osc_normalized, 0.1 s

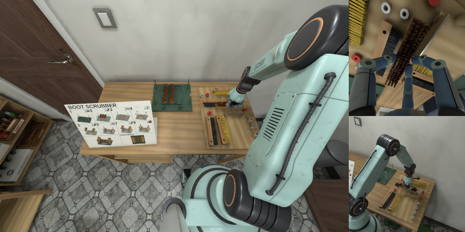R 459 -156 98, 1 -1 -100, -100 3 -1, 27, tips 0 -34 147, 18 10 144, -5 8 147. Base. Head 0 62. Camera 34 210 741, 47 0 -88, 0 -100 0

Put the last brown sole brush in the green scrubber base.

[0.017, 0.041, 0.081, 0.000, -0.002, 0.159, 0.84, 0.000, 0.000, 0.000, 0.000, 0.000, 0.000, 0.000, 0.000, 0.000, 0.000, 0.000, 0.000, 0.000, 0.000]
